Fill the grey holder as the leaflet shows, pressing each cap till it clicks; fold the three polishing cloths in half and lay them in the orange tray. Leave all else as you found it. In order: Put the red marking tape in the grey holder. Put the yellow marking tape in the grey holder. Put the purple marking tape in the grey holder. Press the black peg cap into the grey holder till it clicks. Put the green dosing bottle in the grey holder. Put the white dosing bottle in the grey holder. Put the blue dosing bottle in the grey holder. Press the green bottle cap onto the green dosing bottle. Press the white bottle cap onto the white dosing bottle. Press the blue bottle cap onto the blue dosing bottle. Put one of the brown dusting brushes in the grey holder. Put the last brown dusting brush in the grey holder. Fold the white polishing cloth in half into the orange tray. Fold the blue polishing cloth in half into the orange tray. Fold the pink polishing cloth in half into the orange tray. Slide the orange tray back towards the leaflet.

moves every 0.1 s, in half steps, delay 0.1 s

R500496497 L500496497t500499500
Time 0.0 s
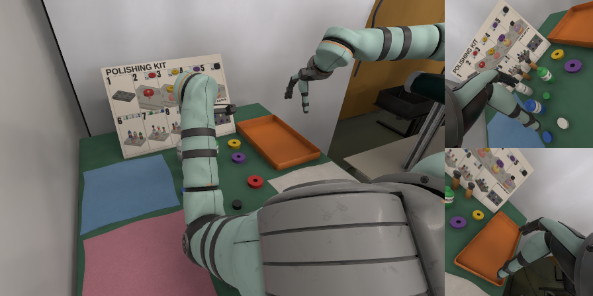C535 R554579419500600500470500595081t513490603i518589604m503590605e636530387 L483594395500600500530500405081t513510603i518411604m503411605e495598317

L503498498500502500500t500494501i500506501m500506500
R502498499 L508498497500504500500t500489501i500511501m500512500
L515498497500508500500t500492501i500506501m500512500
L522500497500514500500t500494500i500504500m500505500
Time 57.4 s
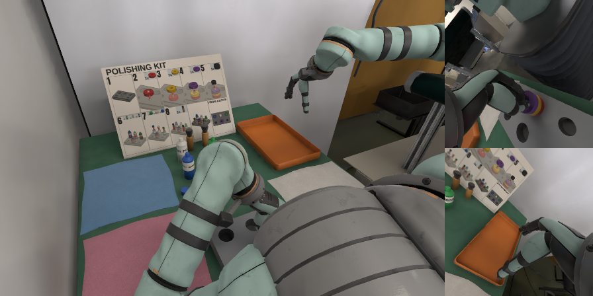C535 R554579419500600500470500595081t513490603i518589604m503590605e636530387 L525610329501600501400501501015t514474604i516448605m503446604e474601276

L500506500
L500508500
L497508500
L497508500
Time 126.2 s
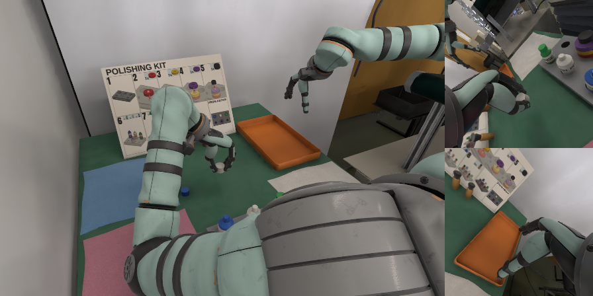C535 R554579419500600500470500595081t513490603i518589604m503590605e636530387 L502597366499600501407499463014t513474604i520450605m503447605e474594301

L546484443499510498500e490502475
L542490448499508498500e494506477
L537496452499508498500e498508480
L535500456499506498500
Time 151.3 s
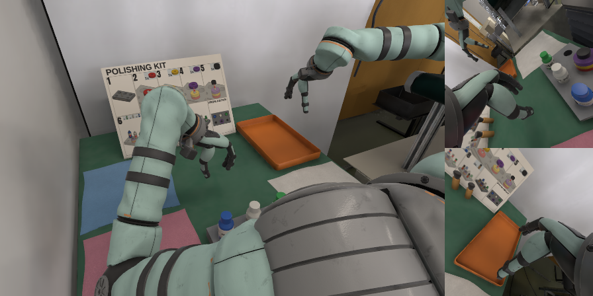C535 R554579419500600500470500595081t513490603i518589604m503590605e636530387 L497593365501600499421500439040t513487604i518434605m503435605e470592297

L488494570501464502500e531506551
L489496571503464500500e532502549
L490498573503464500500e534500549
L488500574502464503500e536496551
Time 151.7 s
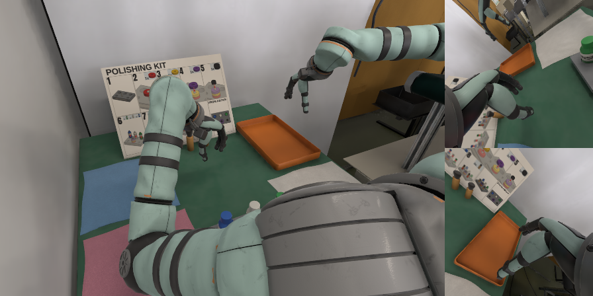C535 R554579419500600500470500595081t513490603i518589604m503590605e636530387 L494592381501600499440500420040t513487604i518434605m503435605e476592308

L489502579502464503500e537492552
L490502583503466500500e536488555
L490504587503464500500e536482555
L490508587502464503500e535476554
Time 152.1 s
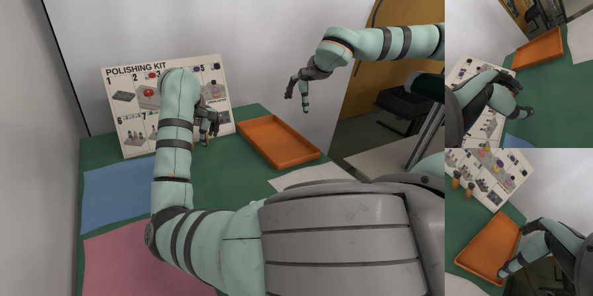C535 R554579419500600500470500595081t513490603i518589604m503590605e636530387 L490594402501600499467500406040t513487604i518434605m503435605e483588320

L491508585502464503500
L493508581502466503500
L492506576502468503500
L493506571504470502500
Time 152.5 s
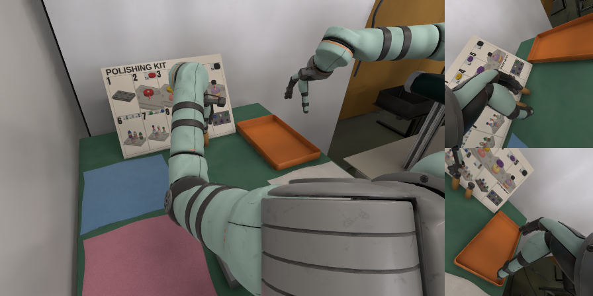C535 R554579419500600500470500595081t513490603i518589604m503590605e636530387 L488596419501600499489499401040t513487604i518434605m503435605e489580331

L495506562503472500500
L496506554503476500500
L495508542502482503500
L496510532502486503500
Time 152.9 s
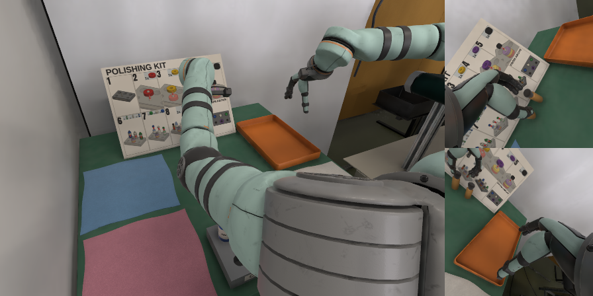C535 R554579419500600500470500595081t513490603i518589604m503590605e636530387 L486598434500600499510499401040t513487604i518434605m503435605e494570339

L498516526503490500500
L499522520501494502500
L500522514501496502500
L501516509
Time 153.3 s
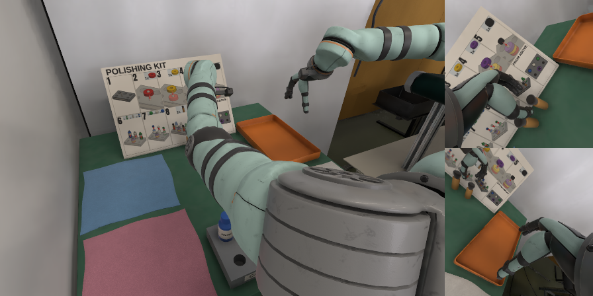C535 R554579419500600500470500595081t513490603i518589604m503590605e636530387 L486602439500600500515500401040t513487604i518434605m503435605e497564343

L501510504
L501506502500498500500
hold
hold
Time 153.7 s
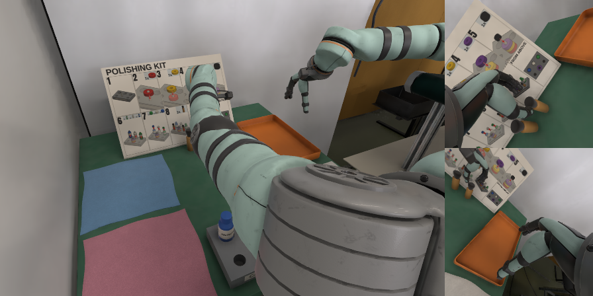C535 R554579419500600500470500595081t513490603i518589604m503590605e636530387 L486605441500600500517500401040t513487604i518434605m503435605e499561345

hold
hold
hold
L501494492
L502494489
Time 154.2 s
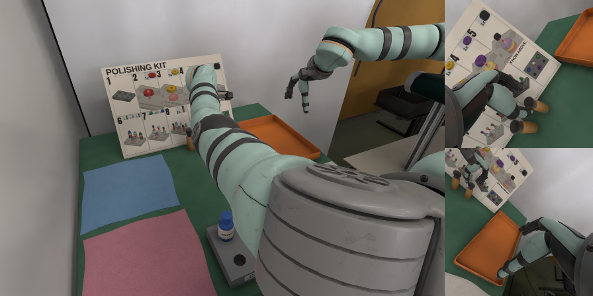C535 R554579419500600500470500595081t513490603i518589604m503590605e636530387 L486605441500600500517500401040t513487604i518434605m503435605e499562344

L501496492
hold
hold
L503504493
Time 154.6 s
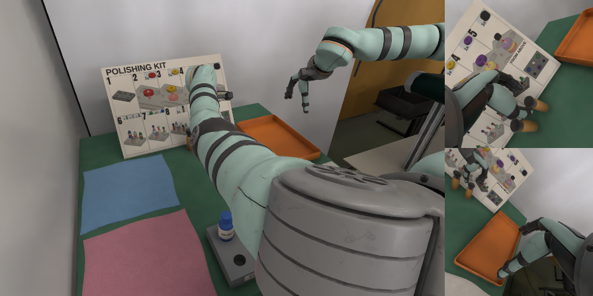C535 R554579419500600500470500595081t513490603i518589604m503590605e636530387 L486605440500600500517500401040t513487604i518434605m503435605e498563344

L503514493
L502524496
L502530496
L501528494501500502500
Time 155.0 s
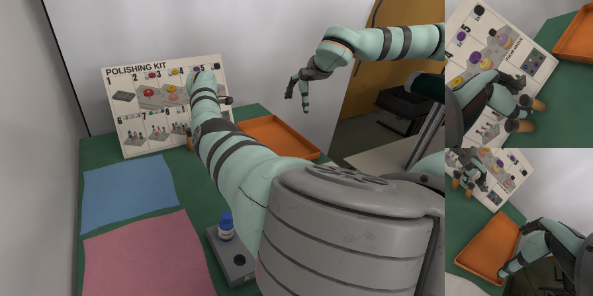C535 R554579419500600500470500595081t513490603i518589604m503590605e636530387 L486612440500600500517500401040t513487604i518434605m503435605e499563344

L503524493
L503520493
L503516493
L503508493
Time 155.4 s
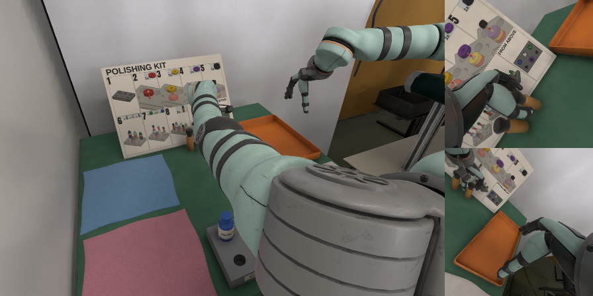C535 R554579419500600500470500595081t513490603i518589604m503590605e636530387 L486617440500600500517500401040t513487604i518434605m503435605e501562345

L503502493
hold
hold
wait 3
L502494489
